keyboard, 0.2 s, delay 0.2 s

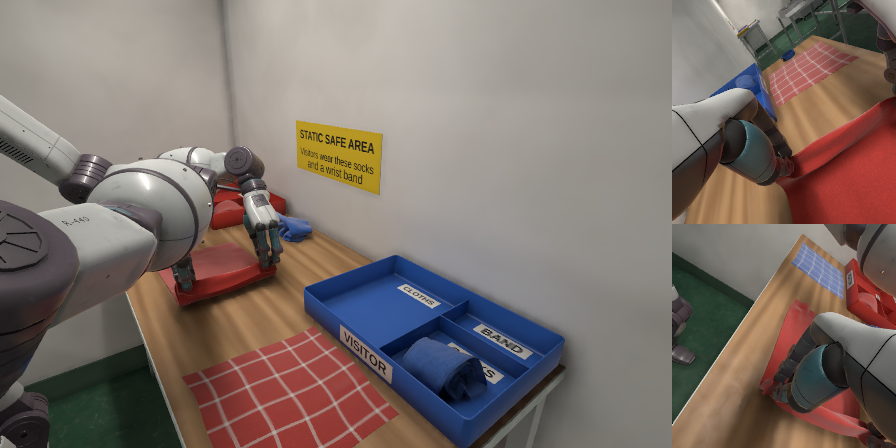R -334 411 713, 6 99 -9, -54 11 84, 0, tips 21 43 153, 29 64 155, 6 62 154. L -174 408 812, 6 99 -10, -56 12 82, 1, tips 20 -47 153, 26 -68 155, 6 -68 155. Base. Camera 477, 0 36 93, 100 -1 0

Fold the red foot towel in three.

R> a7 r1 w11 k1 l1 L> a8 r1 w11 k1 l1 x1
